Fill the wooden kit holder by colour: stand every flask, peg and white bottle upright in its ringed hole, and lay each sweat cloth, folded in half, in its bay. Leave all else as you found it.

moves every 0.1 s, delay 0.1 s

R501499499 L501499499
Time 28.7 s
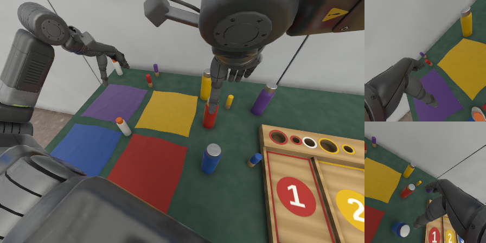C554 R518557314500600500545500589096t515488623i521606624m504606625r487607622l472604602e580496259 L433579367500600500455500411096t515512623i521394624m504394625r487393622l472396602e380574298 E526549

E492501
E470502
E439504
E405507
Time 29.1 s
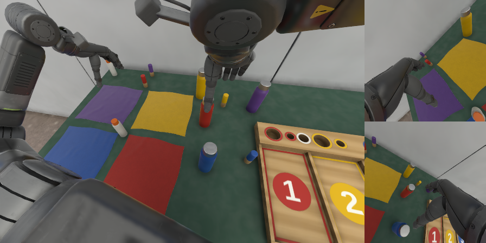C554 R513557315500600500539500592096t515488623i521606624m504606625r487607622l472604602e578496264 L425579362500600500461500408096t515512623i521394624m504394625r487393622l472396602e376574290 E522550

E377509
E359510
E351511
E355510
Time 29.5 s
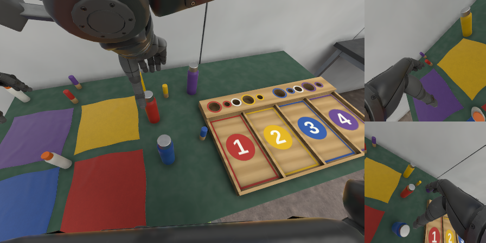C557 R470556313500600500488500599096t515488623i521606624m504606625r487607622l472604602e552496300 L370579310500600500512500401096t515512623i521394624m504394625r487393622l472396602e364574223 E492552

E371509
E398507
E433505
hold
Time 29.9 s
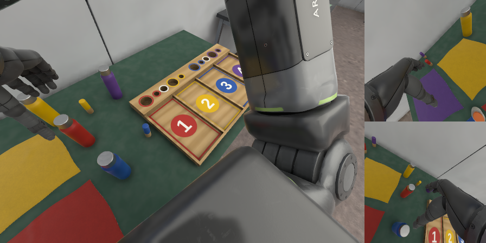C558 R433556288500600500439500579096t515488623i521606624m504606625r487607622l472604602e509496319 L348578235500600500561500421096t515512623i521394624m504394625r487393622l472396602e387574157 E462554

hold
hold
hold
hold
hold
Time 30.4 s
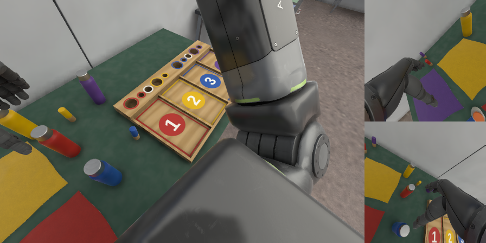C558 R429556283500600500433500574096t515488623i521606624m504606625r487607622l472604602e502496320 L349578223500600500567500426096t515512623i521394624m504394625r487393622l472396602e394574148 E457554

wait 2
Ri501500500r500489501l500498501
Ri502500500m501500500r500458494l502476507
Rm502500500r502436467l506446496
Rm502500500r503448447l507438468
Ri501500500r502475456l504461454
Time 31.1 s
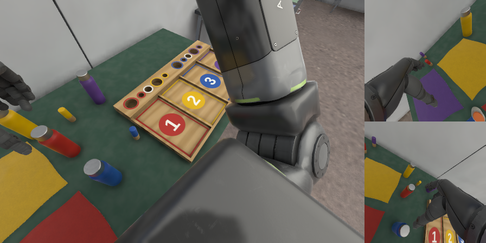C558 R429556283500600500433500574096t515488623i523605624m505606625r488551604l476564606e502496320 L349578223500600500567500426096t515512623i521394624m504394625r487393622l472396602e394574148 E457554

Rl502488462
hold
Rr500501495l501500494
R501500500499500500500r500500498l500500498
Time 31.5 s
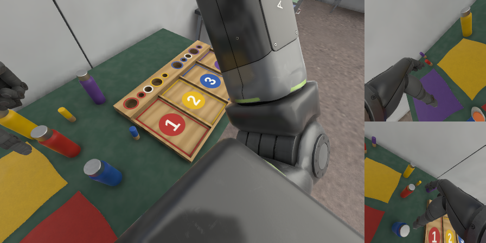C558 R429556283500600500433500574096t515488623i524605624m506606625r490539571l479539561e502496320 L349578223500600500567500426096t515512623i521394624m504394625r487393622l472396602e394574148 E457554

R501501498497501500500r500500498l500500499
R501502494493501500500r500500498
R501504490487502500500r500500498
R501505486482504500500
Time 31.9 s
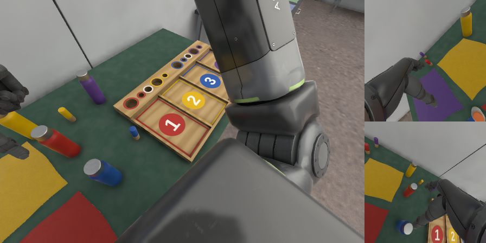C558 R429557281500600493434505575096t515488623i524605624m506606625r490540567l479539560e502497321 L349578223500600500567500426096t515512623i521394624m504394625r487393622l472396602e394574148 E457554

R501504482477506499500r500501499e499514513
R501502477472507498500e499517515
R500498474467509498500e499523519
R500493473463511497500e500527521
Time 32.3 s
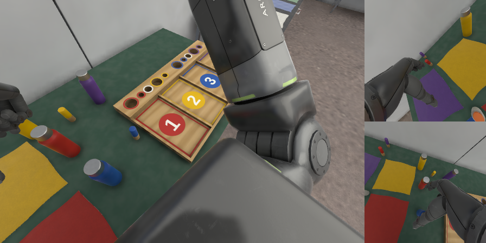C558 R429558271499591458441533574096t515488623i524605624m506606625r490540566l479539560e502503327 L349578223500600500567500426096t515512623i521394624m504394625r487393622l472396602e394574148 E457554

R499487473458514495500e501532523
R496478476454516493500e503535524
R494469483450519491500e505539524
R491461493447521489500e507543523
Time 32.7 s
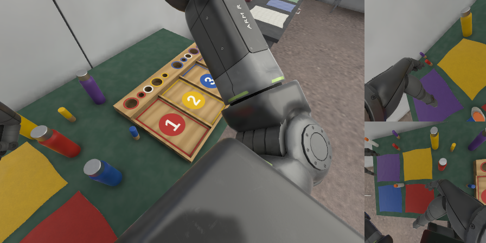C558 R427550258490550414459577549096t515488623i524605624m506606625r490540566l479539560e503516336 L349578223500600500567500426096t515512623i521394624m504394625r487393622l472396602e394574148 E457554

R487454506443522486500e512546523
R483450522440523482500e514550521
R481450542438524479500
R478455563435524477500
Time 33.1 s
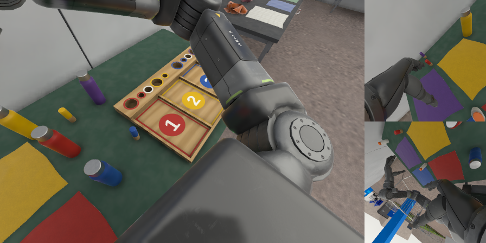C558 R419528262461477411485597482096t515488623i524605624m506606625r490540566l479539560e507534346 L349579223500600500567500426096t515512623i521394624m504394625r487393622l472396602e394574148 E457554

R478465583434523475500
R480481600432522474500
R483498613429521473500
R480507603431517474500
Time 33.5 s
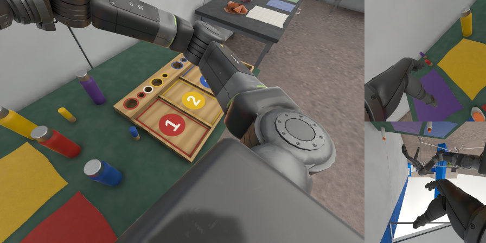C558 R409515301423441477494543410096t515488623i524605624m506606625r490540566l479539560e518556351 L349579223500600500567500426096t515512623i521394624m504394625r487393622l472396602e394574148 E457554

R466504571436512475500e493516496
R452498530443506476500e469494493
R445500501448503475500
R447509486453502473500e456479486
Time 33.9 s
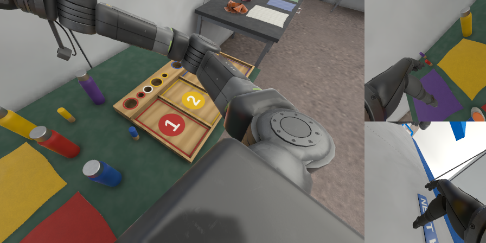C558 R392517328407479530480461410096t515488623i524605624m506606625r490540566l479539560e516563349 L348578223500600500567499426096t515512623i521394624m504394625r487393622l472396602e394574148 E457554

R453518477457502471500
R461526468460502468500
R469532460463503467500
R479535454468504466500
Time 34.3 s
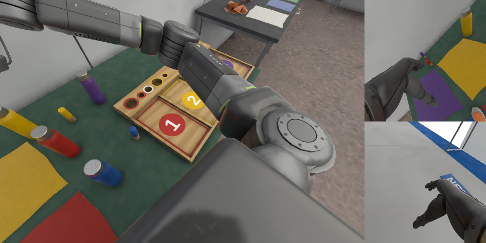C558 R373529319412539528452429448096t515488623i524605624m506606625r490540566l479539560e499554343 L349578223500600500567499426096t515512623i521394624m504394625r487393622l472396602e394574148 E457554

R488537451472505466500e467476475
R498535455477506466500e473476476
R507532473482508469500e480482481
R513527502488511474500e489491489
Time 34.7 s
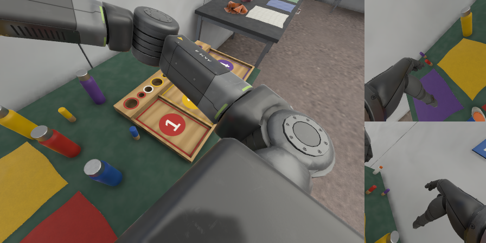C558 R370547300444582509418447479096t515488623i524605624m506606625r490540566l479539560e486544334 L349579223500600500567500426096t515512623i521394624m504394625r487393622l472396602e394574148 E457554

R518524530492514478500e498500498
R521521546495514481500e502505503
R523520549496513483500e506508506
R524519544496511484500e506507506
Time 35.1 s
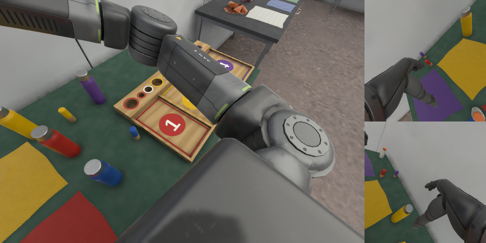C558 R378558313474596506404474502096t515488623i524605624m506606625r490540566l479539560e485544333 L349578223500600500567499426096t515512623i521394624m504394625r487393622l472396602e394574148 E457554

R523515536497509486500e506504505
R521513528497507488500e503505503
R518510522497505491500e503505503
R515508517498504493500e504503503
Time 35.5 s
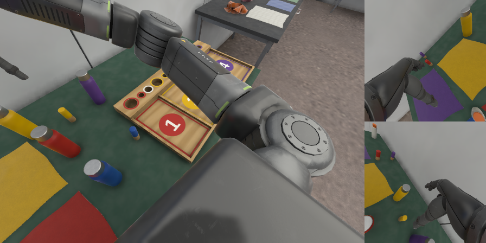C558 R388565326493600502401493515096t515488623i524605624m506606625r490540566l479539560e487546335 L349578223500600500567500426096t515512623i521394624m504394625r487393622l472396602e394574148 E457554

R512505512499503495500e502501502
R507502506499502497500e500500500
Re499500499
hold
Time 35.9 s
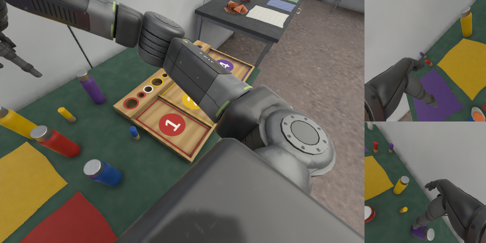C558 R392568331500600500402500519096t515488623i524605624m506606625r490540566l479539560e489547336 L349578223500600500567500426096t515512623i521394624m504394625r487393622l472396602e394574148 E457554

hold
R502499500
hold
Lr500502500
Li501500500m501500500r500520501l501508504
Li502500500r501552487l503537506
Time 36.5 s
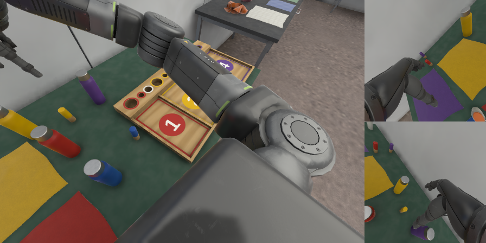C558 R392568331500600500402500519096t515488623i524605624m506606625r490540566l479539560e489547337 L349578223500600500567499426096t515512623i521394624m504394625r487398622l472397603e394574148 E457554

Lm502500500r502563458l507561486
Lr502543447l507555457
Li501500500r502516459l505528453
Lr501502486l501504471
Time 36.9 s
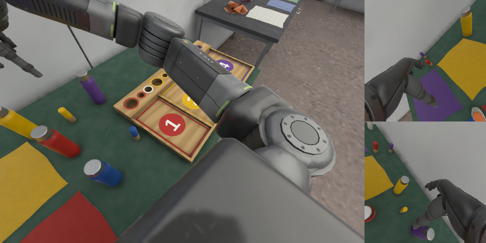C558 R392568331500600500402500519096t515488623i524605624m506606625r490540566l479539560e489547337 L349578223500600500567500426096t515512623i523394624m506394625r489460576l480461578e394574148 E457554

Lr500500498l500500493
Rt500503501i500494501m500497500 L501498500t500498501i500506501m500503500r500499497l500499497
R501501500t500508501i500489501m500492500 L499499502t500492501i500511501m500508500r500499496
R501503500t500512501i500486501m500488500 L496499505500501500500t500489501i500514501m500512500
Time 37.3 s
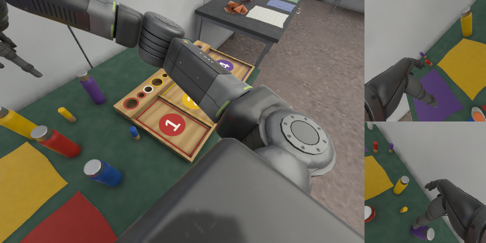C558 R392568331500600500402500519096t515489623i524602625m506605625r490540566l479539560e489547337 L349578223500600500567500426096t515511623i524398625m506395625r490460568l479461561e394574148 E457554

R501508500t500511500i500488500m500488500 L490499510t500488501i500512500m500512500
R502511500t500511500i500489500m500488500 L485500514500502501500t500488500i500511500m500512500
R502512500t500512500i500496500m500488500 L485500514500502501500t500488500i500504500m500512500
R502510501t500507500i500496500m500495500 L486500513501502500500t500494500i500504500m500505500e495474500
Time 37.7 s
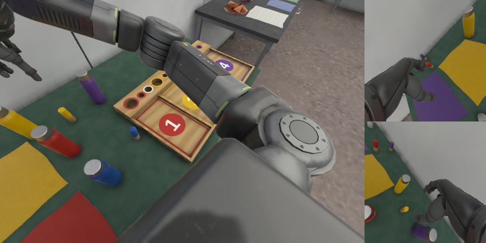C558 R392572331500600500402500519066t515505624i524585626m506588625r490540566l479539560e490550337 L343579228500600499565499424066t515494624i524415626m506413625r490460566l479461560e392563147 E457554

R502510500t500505500i500496500m500495500 L486499511t500495500i500504500m500505500e493486506
R501511500t500503500i500498500 L484500513501502501500t500497500i500502500m500502500e488508518
R501514499t501516499i500493500m500491499r500500498l500500498 L480501518500503501500t501483499i500507500m500509499r500500498l500500498
R501517500t500503500i500498500m500498500r500499500l501500500 L477501522500503501500t500499500i500501500m500501500r499500500l500501500
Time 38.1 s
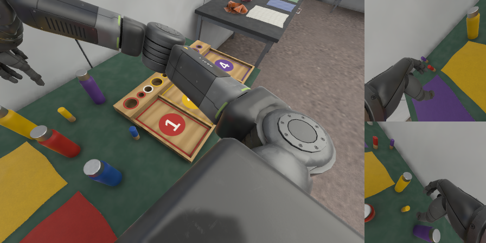C558 R392576331500600500402500519057t515511624i524583626m506583625r490540566l479539560e490553338 L337580233500600500563500422057t515489624i523417626m506417625r490460566l479461560e389561151 E457554

R501519501t500514498i500492499m500493498r500500498l500500498 L477501522500503501500t500487499i500507499m500507499r500500499l500500499
R501518500t499493501i500502500m500503501r500500501l500500501 L477501521500503501500t499507500i500498500m500497500r500500501l500500501
R502517499t499494500i500503500 L478503520500503500500
R502517500t500491501m500504501 L478506520500503501500
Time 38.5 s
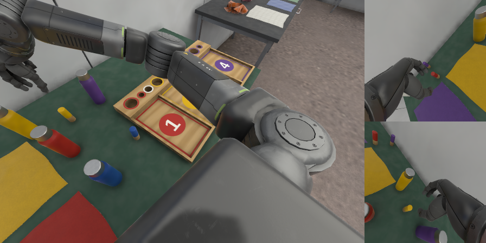C558 R392585331500600500402500519046t515518624i524578625m506579625r490540565l478539559e491557338 L326581242500600500559499420046t515482624i524421625m506421625r490460565l478461559e382570167 E457554

R501518500t500496500 L479510519500503501500
R501518500 L481514517
R502518500 L483519516501501501500l501500500
R502517500 L486523512500501501500
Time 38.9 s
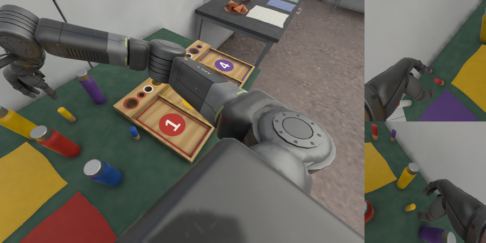C558 R392593331500600500402500519055t515512625i524582625m506582625r490540566l478539560e492562338 L317586250501600500556499417055t515488624i524419626m506418625r490460566l478461560e379572180 E457554

R501517500 L491526509
R501517500 L495526505
R501515500 L498526502
R502511500 L500520501
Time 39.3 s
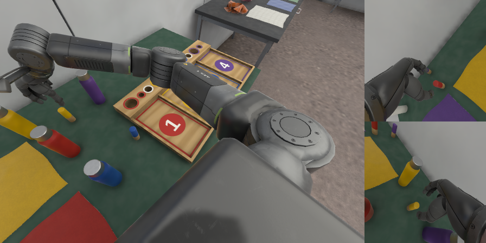C558 R392601331500600500402500519055t515512625i524582625m506582625r490540566l478539560e493566337 L313598253500600499556499417055t515489624i524419626m506418625r490460566l479461560e379576184 E457554

R502507500 L501512501
R501503500 L501506500
hold
L502499500
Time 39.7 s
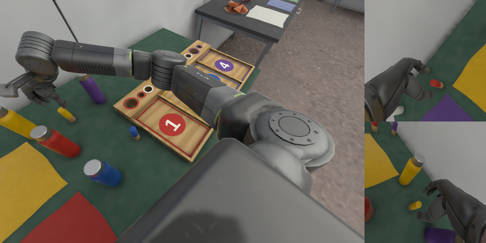C558 R392604331500600500402500519055t515512625i524582625m506582625r490540566l478539560e493568337 L313603254500600499556500417055t515489624i524419626m506418625r490460566l479461560e380578184 E457554

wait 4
R503498500 L502497500
L503497500
hold
hold
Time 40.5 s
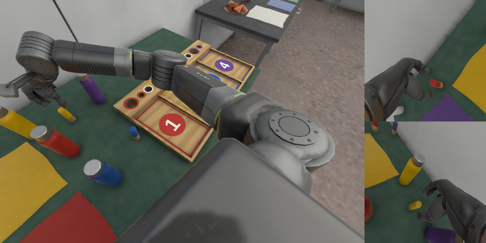C558 R392603331500600500402500519055t515512625i524582625m506582625r490540566l478539560e493568337 L313603254500600500556500417055t515489624i524419626m506418625r490460566l479461560e380578183 E457554

hold
R501501499t500506500i500495500m500495500 L501501499t500495500i500505499m500505500
R502505499e500499500 L501505500i500505499
R502511500i500495500m500495500 L501511500t500495500i500505500
R502515501t500504500i500495500m500495500 L501516500t500496500i500504500m500504500
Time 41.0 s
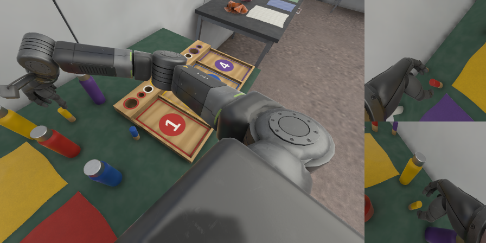C558 R392605331500600500402500519048t515516625i524578625m506578625r490540566l478539560e494568337 L313604254500600499556500417048t515485624i523422625m506422625r490460566l479461560e380579183 E457554

R502519500t500504500i500497500m500498500 L501519499t500496500m500504500
R501519500t501517497i499492499m500492498r500500498l501500498 L502519500t500499500i500500501m500500501
R501514500t500502500i500499500m500499500r500500501l501500500 L502513500t501490499i500505500m500504500r500500499l500500499
R501508499t500498500r500500501 L501508500t500499500i500501500m500501500r500500501l500501500
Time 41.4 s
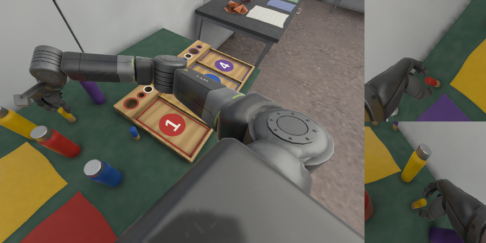C558 R392612331500600500402500519036t515523624i523573625m506573625r490540566l478539559e494572337 L313612253500600499556500417041t515481624i523426625m506425625r490460566l479461560e381582182 E457554

R502502500r500500501l500500501 Lt500492499i500505499m500505499r500500499l500500499
Lt500503500i500498500m500499500r500500501l500500501
Lm500499500
Lt500504501
